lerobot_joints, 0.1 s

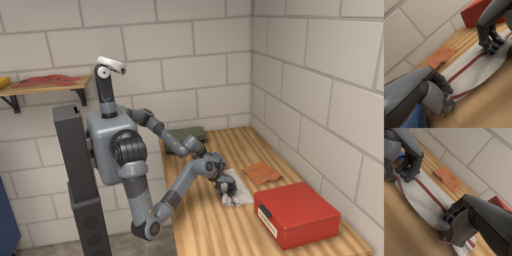R joints -4 14 -28 120 -10 -74 33, 498 -147 18, 7 2 -100, 100 -3 7, 22, tips 17 24 124, 25 63 125, 6 61 125, -13 56 121. L joints 53 50 -82 112 21 -54 74, 539 26 18, 3 -4 -100, -93 36 -5, 15, tips 16 -30 124, 25 -61 125, 6 -61 124, -13 -56 121. Torso joints 638. Base. Camera -120 -1192 844, 38 85 -37, 90 -43 -6
{"right_j1.pos": -4.3, "right_j2.pos": 13.9, "right_j3.pos": -27.6, "right_j4.pos": 120.1, "right_j5.pos": -10.1, "right_j6.pos": -74.3, "right_j7.pos": 33.0, "right_grip.pos": 22, "right_thumb_x.pos": 16.7, "right_thumb_y.pos": 23.8, "right_thumb_z.pos": 123.8, "right_index_x.pos": 24.9, "right_index_y.pos": 62.6, "right_index_z.pos": 124.5, "right_middle_x.pos": 5.6, "right_middle_y.pos": 61.2, "right_middle_z.pos": 124.6, "right_ring_x.pos": -13.4, "right_ring_y.pos": 56.5, "right_ring_z.pos": 121.2, "left_j1.pos": 53.0, "left_j2.pos": 50.3, "left_j3.pos": -82.2, "left_j4.pos": 112.4, "left_j5.pos": 21.2, "left_j6.pos": -54.0, "left_j7.pos": 74.4, "left_grip.pos": 15, "left_thumb_x.pos": 16.5, "left_thumb_y.pos": -29.8, "left_thumb_z.pos": 123.7, "left_index_x.pos": 24.8, "left_index_y.pos": -61.3, "left_index_z.pos": 124.8, "left_middle_x.pos": 5.6, "left_middle_y.pos": -60.6, "left_middle_z.pos": 124.3, "left_ring_x.pos": -13.3, "left_ring_y.pos": -55.7, "left_ring_z.pos": 121.4, "t1.pos": 638.5, "forward.pos": 0.0, "left.pos": 0.0, "turn_left.pos": 0.0}

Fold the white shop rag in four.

{"right_j1.pos": -3.9, "right_j2.pos": 13.8, "right_j3.pos": -27.5, "right_j4.pos": 118.9, "right_j5.pos": -10.3, "right_j6.pos": -73.4, "right_j7.pos": 33.2, "right_grip.pos": 11, "right_thumb_x.pos": 16.5, "right_thumb_y.pos": 30.6, "right_thumb_z.pos": 123.3, "right_index_x.pos": 24.1, "right_index_y.pos": 58.6, "right_index_z.pos": 124.9, "right_middle_x.pos": 5.6, "right_middle_y.pos": 56.1, "right_middle_z.pos": 124.6, "right_ring_x.pos": -12.4, "right_ring_y.pos": 50.4, "right_ring_z.pos": 121.3, "left_j1.pos": 52.6, "left_j2.pos": 50.1, "left_j3.pos": -82.1, "left_j4.pos": 111.5, "left_j5.pos": 20.4, "left_j6.pos": -53.1, "left_j7.pos": 74.5, "left_grip.pos": 5, "left_thumb_x.pos": 16.4, "left_thumb_y.pos": -34.4, "left_thumb_z.pos": 123.5, "left_index_x.pos": 23.9, "left_index_y.pos": -56.1, "left_index_z.pos": 125.0, "left_middle_x.pos": 5.6, "left_middle_y.pos": -56.1, "left_middle_z.pos": 124.3, "left_ring_x.pos": -12.3, "left_ring_y.pos": -49.8, "left_ring_z.pos": 120.9, "t1.pos": 638.1, "forward.pos": 0.1, "left.pos": 0.0, "turn_left.pos": 0.0}
